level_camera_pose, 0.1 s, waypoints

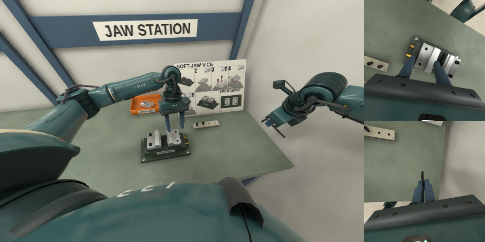R 346 346 325, 10 93 36, 86 -26 44, 5. L -28 390 341, 5 95 -31, -93 -7 -36, 49. Base. Head 20 46. Camera 521, 0 72 69, 100 0 0
R587586331510593536586474544005 L493597335505595469407493464049 B500500500 E500500

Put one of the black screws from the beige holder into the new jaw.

R587586331509593536586474544000 L496597338505596471414490450024 E498499
